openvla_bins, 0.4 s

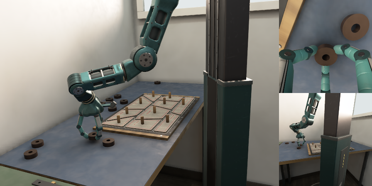R -188 171 1069, 6 96 27, -38 27 -89, 39, tips 0 -27 152, 24 14 152, -25 14 152. Base. Camera 1287, -6 -96 -27

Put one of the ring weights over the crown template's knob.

128 78 146 126 122 134 41 128 132 126 123 125 124 132 125 124 128 128 128
